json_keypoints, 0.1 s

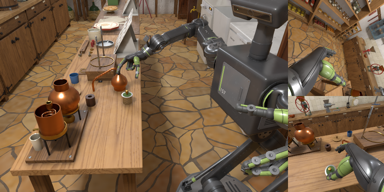R 418 -401 153, 44 50 -75, 75 -67 -1, 90, tips 15 -6 124, 23 99 125, 6 99 125, -10 40 66, -21 39 59. L 348 368 397, 86 -46 -20, -35 -84 42, 96, tips 15 12 123, 21 -106 124, 4 -106 125, -13 -107 122, -28 -104 102. Base. Camera 621 628 699, -23 -81 -55, -96 27 -1
{"right": {"points": [365.8, -460.4, 242.9, 377.0, -364.1, 153.2, 459.3, -437.7, 152.4], "thumb": [15.0, -6.2, 124.0], "index": [23.3, 99.0, 125.4], "middle": [6.4, 99.3, 125.5], "ring": [-9.9, 39.9, 65.7], "little": [-21.5, 38.9, 59.4]}, "left": {"points": [244.4, 422.9, 420.9, 327.8, 318.9, 421.0, 368.3, 416.1, 372.4], "thumb": [15.0, 12.0, 123.1], "index": [21.1, -105.6, 124.2], "middle": [4.0, -106.2, 125.3], "ring": [-12.6, -106.9, 121.5], "little": [-28.2, -104.4, 102.2]}, "base": [0.0, 0.0, 0.000]}

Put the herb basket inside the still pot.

{"right": {"points": [349.7, -464.6, 222.5, 358.1, -367.3, 133.5, 442.4, -438.8, 131.9], "index": [23.2, 99.0, 125.4], "ring": [-9.9, 39.9, 65.9], "little": [-20.7, 38.7, 59.5]}, "left": {"points": [244.6, 423.0, 421.0, 328.1, 319.1, 420.9, 368.5, 416.3, 372.2]}, "base": [0.0, -0.1, 0.000]}
